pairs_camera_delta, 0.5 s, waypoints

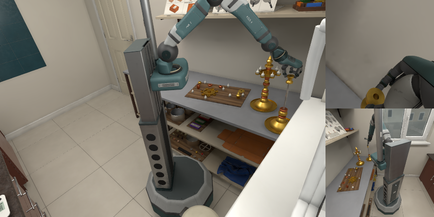R 686 -176 1047, 31 63 72, 84 18 -52, 16, tips 15 25 124, 15 68 125, 7 44 63. Base. Camera 865, -15 -83 -53

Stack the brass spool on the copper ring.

position x=+18 y=+95 z=+62 rotation rx=+0.0 ry=+0.0 rz=+0.1 grip=-15 thumb thumb_x=+0 thumb_y=+9 thumb_z=-2 index index_x=+1 index_y=-8 index_z=-2 middle middle_x=+0 middle_y=+0 middle_z=+0 | base forward=+0 left=+0 turn_left=+0.0
